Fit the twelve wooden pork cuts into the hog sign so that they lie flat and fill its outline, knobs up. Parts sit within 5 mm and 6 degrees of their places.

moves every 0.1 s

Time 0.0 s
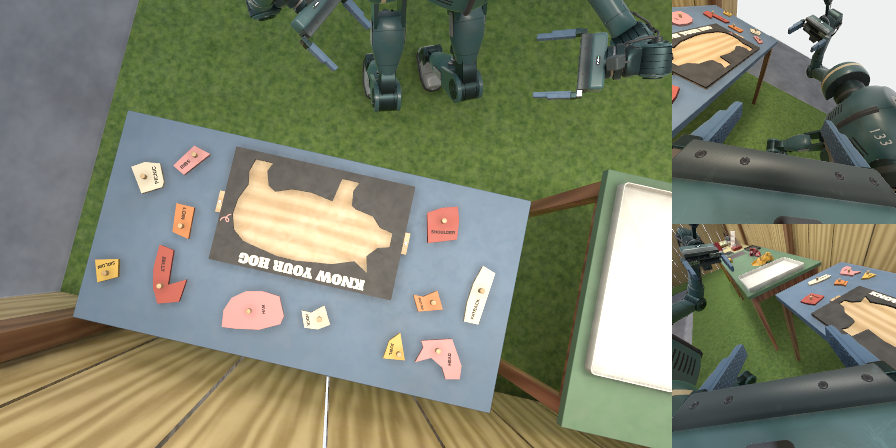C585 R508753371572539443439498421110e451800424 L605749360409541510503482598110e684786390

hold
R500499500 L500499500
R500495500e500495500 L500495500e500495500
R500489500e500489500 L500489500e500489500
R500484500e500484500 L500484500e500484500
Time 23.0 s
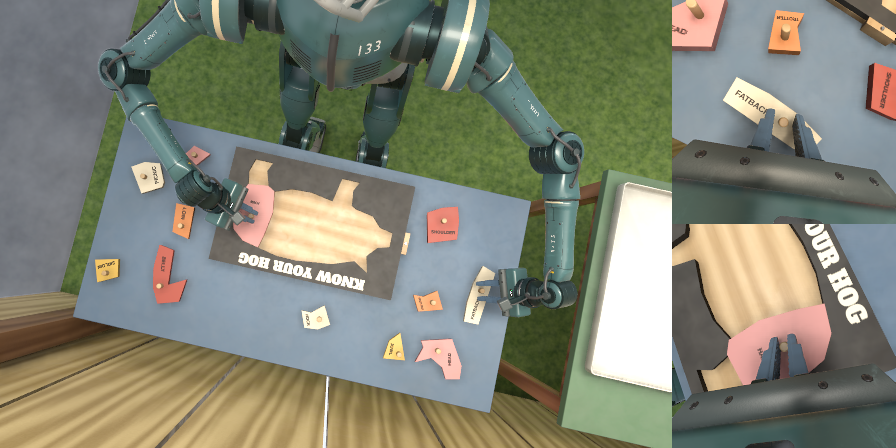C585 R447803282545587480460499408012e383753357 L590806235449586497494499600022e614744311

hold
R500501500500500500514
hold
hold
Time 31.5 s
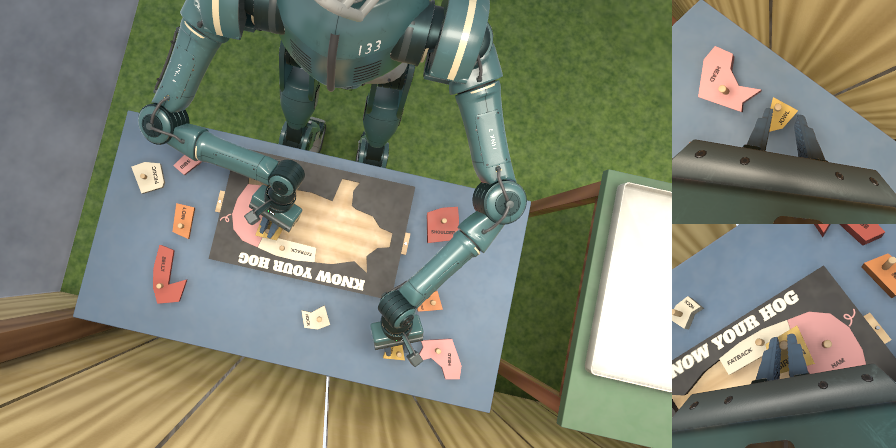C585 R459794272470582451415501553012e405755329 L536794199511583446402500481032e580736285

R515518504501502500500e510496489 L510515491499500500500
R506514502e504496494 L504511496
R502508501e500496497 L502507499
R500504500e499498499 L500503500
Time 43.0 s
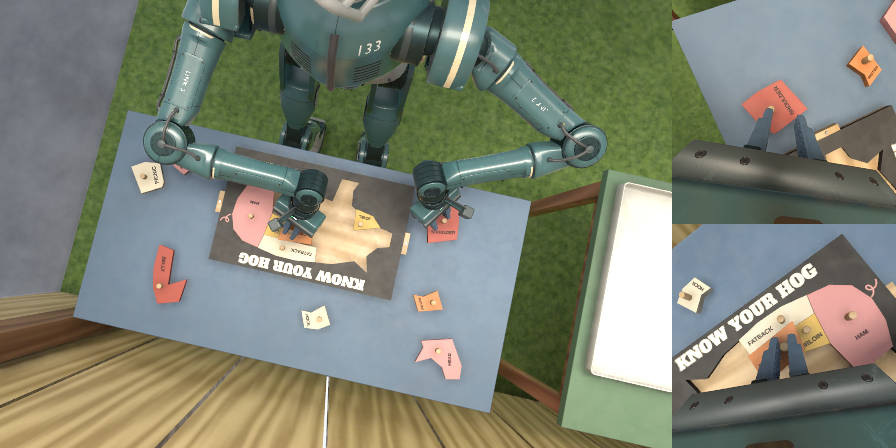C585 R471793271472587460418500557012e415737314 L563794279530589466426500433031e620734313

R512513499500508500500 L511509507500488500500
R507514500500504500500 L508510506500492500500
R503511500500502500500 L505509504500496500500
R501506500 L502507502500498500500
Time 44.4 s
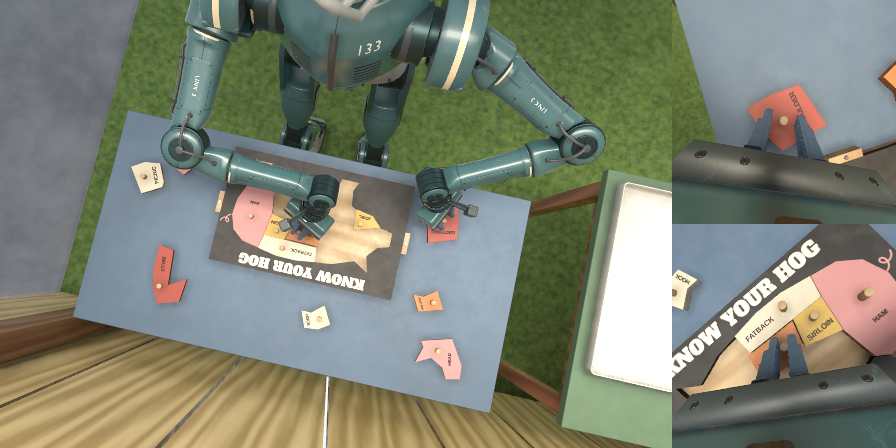C585 R475801271468587463423500564012e421742313 L569805280534589471436500423031e621736316

R500505500 L502507498
R500503500 L501504499
hold
hold
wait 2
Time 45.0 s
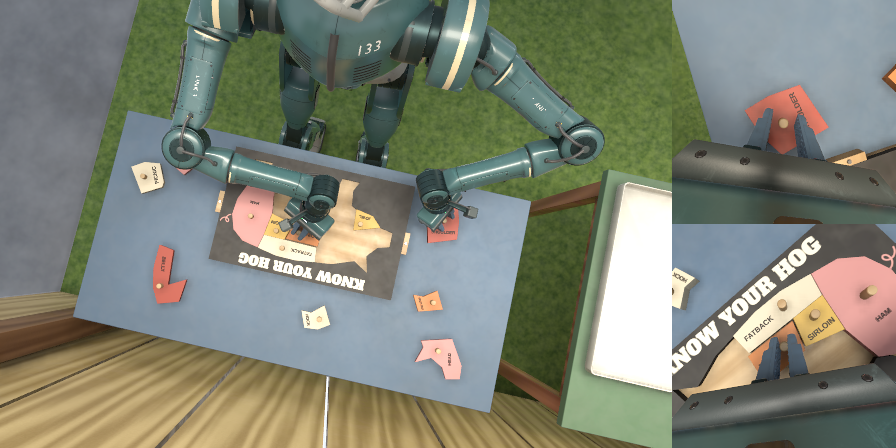C585 R475802271468587462423500564012e422743313 L570807280534589471436500423031e621737316

R498503499 L500500500500500501475
R497505499500501500500
hold
R499501500500500500514
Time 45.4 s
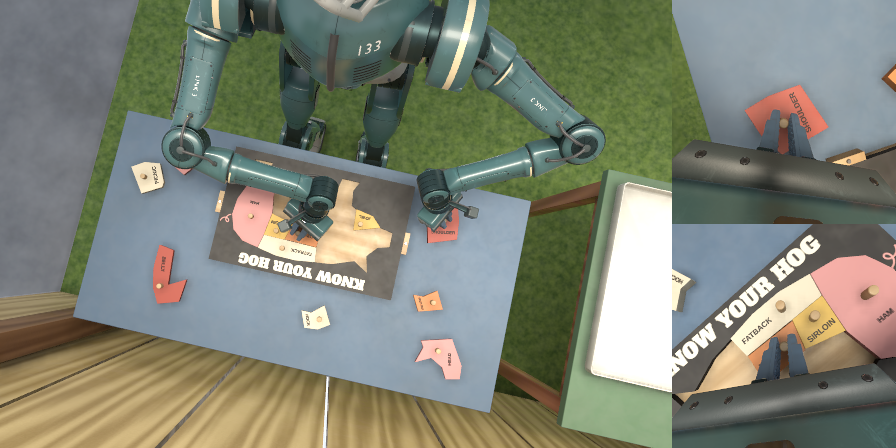C585 R474804271468587463424500565012e421743314 L570807280533590471436499423012e621737316

hold
hold
hold
hold
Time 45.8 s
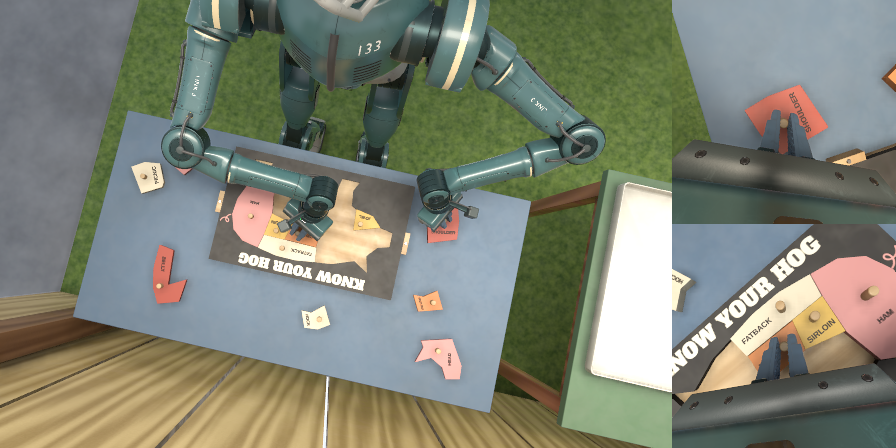C585 R474804271468587463424500565016e421743314 L570807280533590471436499423012e621737316

hold
hold
hold
R500499500500500500506 L500498500
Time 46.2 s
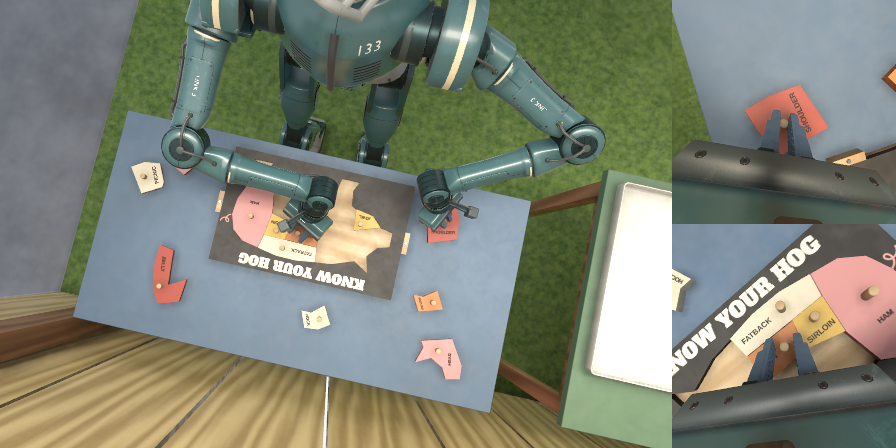C585 R474804271468587463424500565026e421743314 L570807280533590471436499423012e621737316

R500494500 L499490500500501499500e501495498
R499488500 L497481499500503499500e503491498
R495481502500501500500 L493477496500508500500e502490498
R491477503 L490476494500513500500
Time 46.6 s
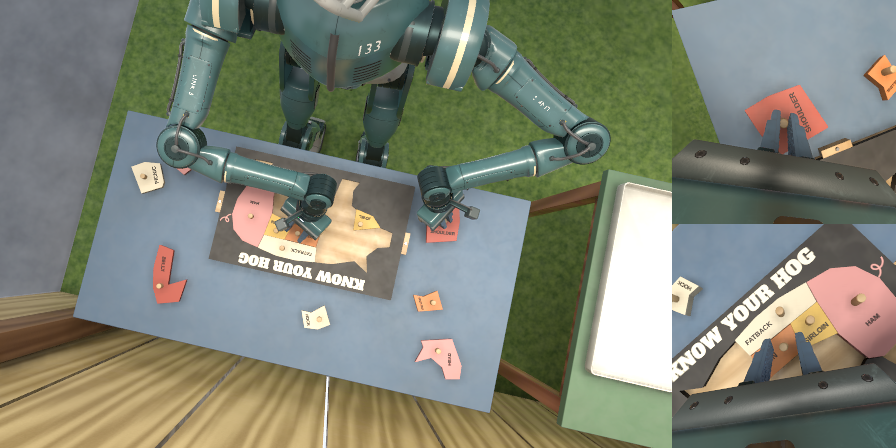C585 R473799271468587463424500565032e420741313 L568800279532590469431499427012e621734316

R483478506500502500500 L487480493500516500500
R476482509500503500500 L485485493500518500500
R472488511500503500500 L484490492500519500500
R470494513500503500500 L484493492500519500500
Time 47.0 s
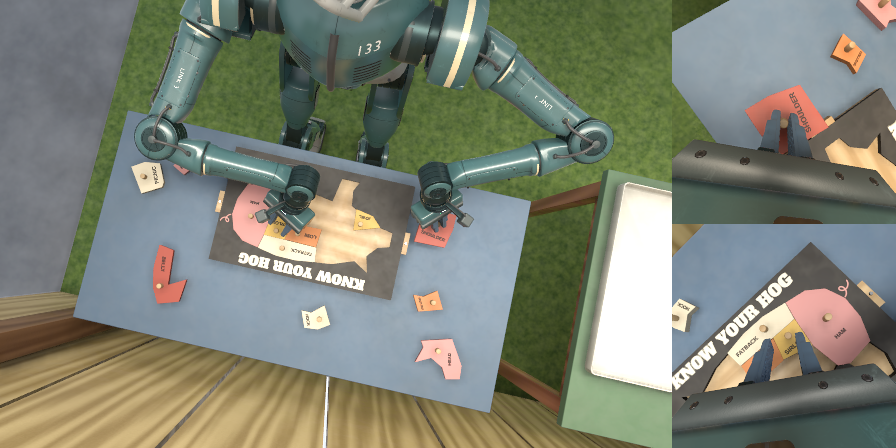C585 R462791275467587464427500568032e410737316 L561793275522590461413500451012e622731315

R468497513500504500500 L484495492500519500500
R468499512501504500500 L484496493500519500500
R468501512501504500500 L484497494500518500500
R468501513500504500500 L484498494500518500500
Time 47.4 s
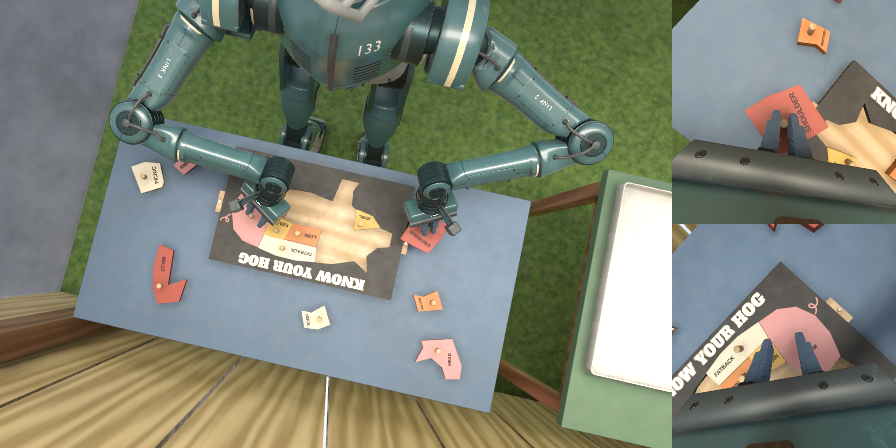C585 R450790280465587466430500572032e399736324 L555791273511590457403500474012e621731314

R469500513500503500500e476493520 L485499494500519500500
R469500513500503500500 L485500494500519500500
R468500512500504500500 L485500494500519500500
R468500513501504500500 L484500495500519500500
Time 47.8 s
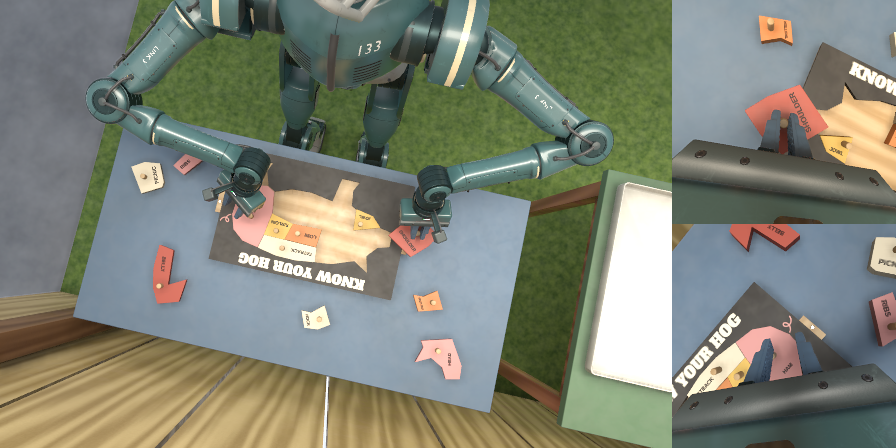C585 R436790285464587468434501575032e388734334 L548791270499590456400500503012e621731314

R468500513501504500500 L485500495500518500500
R468500513500503500500 L485500495500518500500
R468500513500503500500 L485500495500519500500e498495496
R468500512500504500500 L485500496500519501500
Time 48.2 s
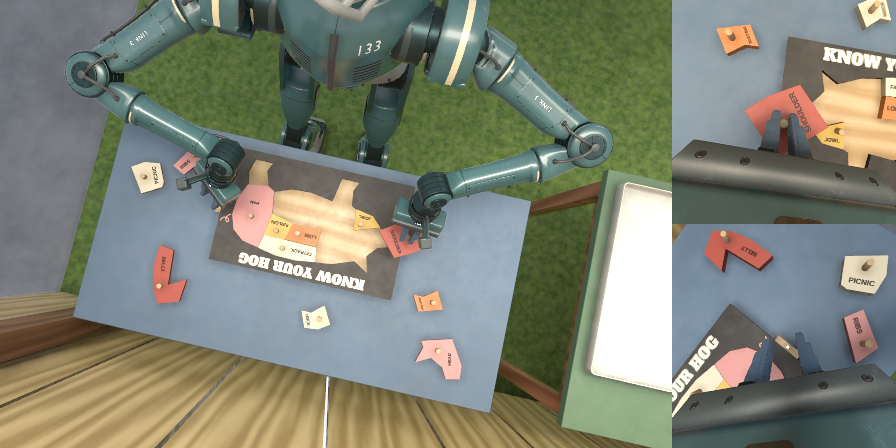C585 R420790292462588470439500579032e379731346 L541791268485590458406501534011e620730312

R468501512500504500500 L484500496500519501500
R469500513500504500500 L485500496500518500500
R469500513500503500500 L485500496500518500500
R468500512500503500500 L485500496500519500500
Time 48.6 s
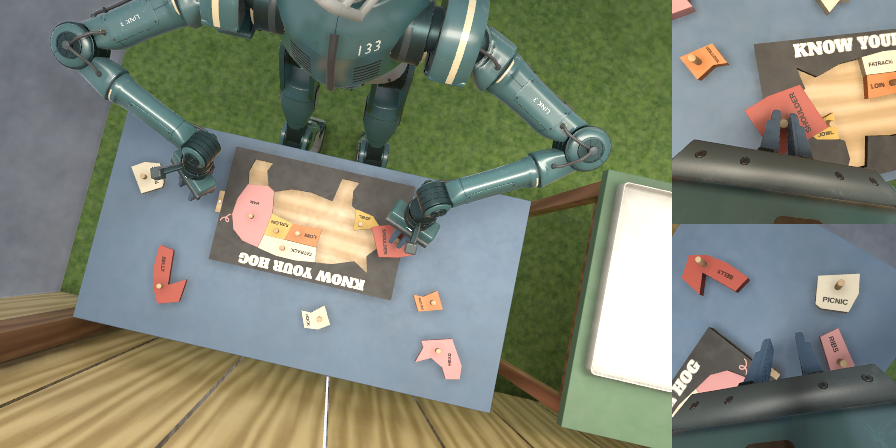C585 R406791297461588472443501582032e373728359 L534791266474590464419500559012e619729310

R468500512500504500500 L485500497500519500500
R468500513500504500500 L485500497500519500500
R468500513500504500500 L485500497500519500500
R468501513501503500500 L486499498500519500500
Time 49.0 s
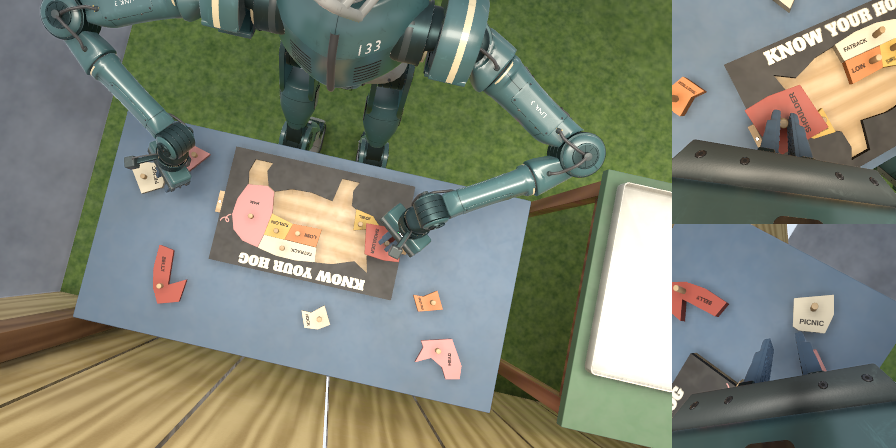C585 R392791302459588475448501585032e370724372 L528791265465590473440500580012e616730307

R469503513501503500500 L486500498500519500500
R470505512500504500500 L486500498500518500500
R473508511 L485500498499518500500
R477511509500502500500 L485499498499519500500
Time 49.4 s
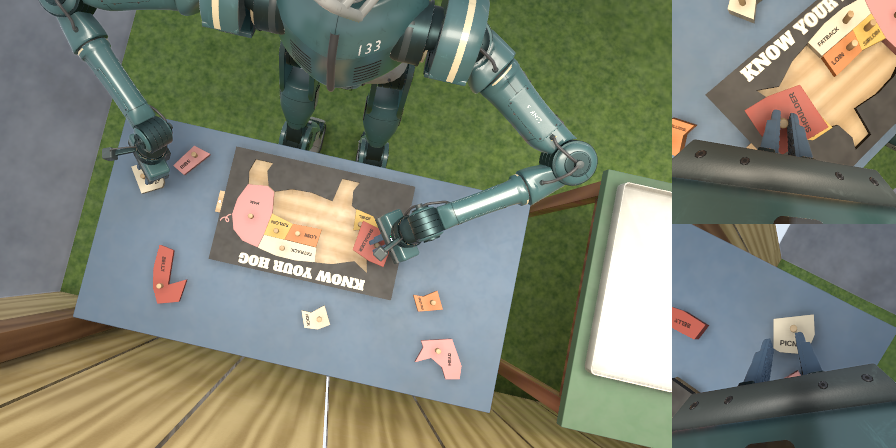C585 R380793307459588477451500587032e369721382 L521791264459590484464501593012e613731303

R485512506500502500500 L486500498500519500500
R492512504 L486500498500519500500e488499488
R497509502 L486500499500519500500
R499506501 L486500500500519500500
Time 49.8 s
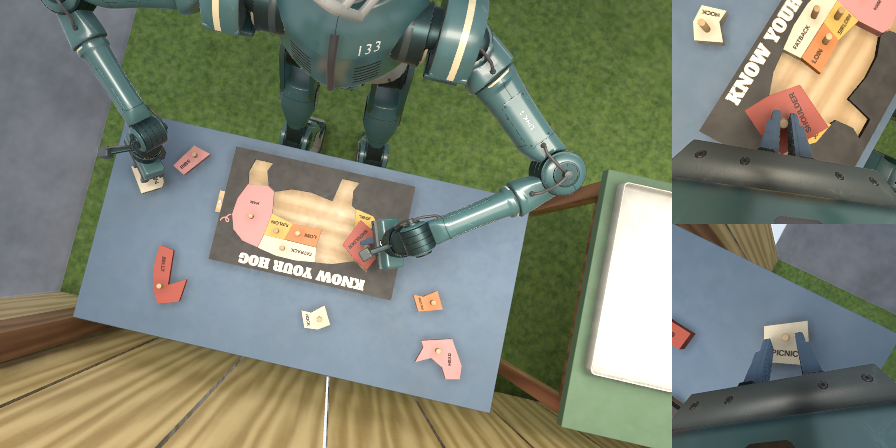C585 R377798309458588477453500588032e369722384 L515791263456590496492500600012e607731298

L487500499500519500500
L487500499500519500500
L487500500500519500500
L487500500500518500500
